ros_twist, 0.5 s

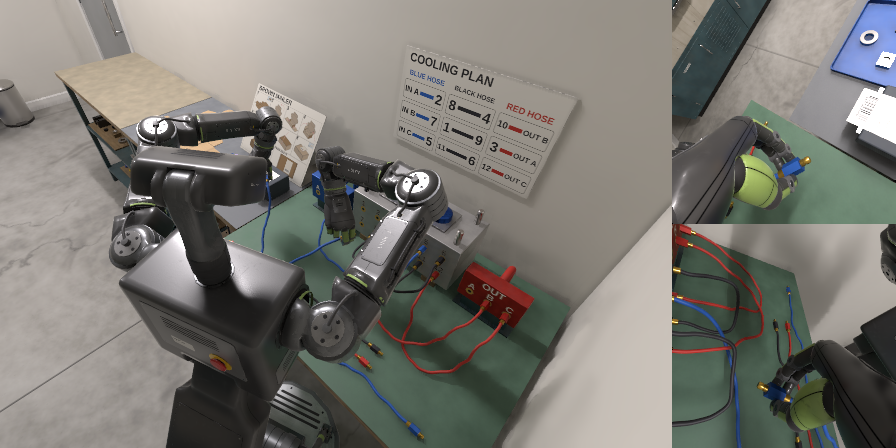R 405 -95 196, 11 2 -99, -80 -60 -10, 10, tips 15 34 124, 24 59 125, 7 58 125, -10 43 56, -22 41 51. L 535 247 195, 28 -23 -93, 63 -69 36, 9, tips 15 -34 123, 24 -59 125, 7 -58 125, -10 -43 56, -22 -41 51. Base. Camera -246 -342 922, 66 28 -70, 41 -91 2

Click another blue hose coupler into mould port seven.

right_twist: {linear: {x: 0.088, y: 0.065, z: -0.053}, angular: {x: 0.04, y: -0.01, z: 0.72}}
right_gripper: {position: 0.000}
right_thumb: {thumb_x: 0.001, thumb_y: 0.005, thumb_z: -0.003}
right_index: {index_x: -0.001, index_y: -0.003, index_z: -0.002}
right_middle: {middle_x: 0.000, middle_y: -0.003, middle_z: -0.002}
right_ring: {ring_x: 0.000, ring_y: 0.000, ring_z: 0.000}
right_little: {little_x: 0.000, little_y: 0.000, little_z: 0.000}
left_twist: {linear: {x: 0.009, y: -0.106, z: -0.046}, angular: {x: -0.20, y: -0.13, z: -0.31}}
left_gripper: {position: 0.000}
left_thumb: {thumb_x: 0.000, thumb_y: 0.000, thumb_z: 0.000}
left_index: {index_x: 0.000, index_y: 0.000, index_z: 0.000}
left_middle: {middle_x: 0.000, middle_y: 0.000, middle_z: 0.000}
left_ring: {ring_x: 0.000, ring_y: 0.000, ring_z: 0.000}
left_little: {little_x: 0.000, little_y: 0.000, little_z: 0.000}
cmd_vel: {linear: {x: 0.000, y: 0.000}, angular: {z: 0.000}}
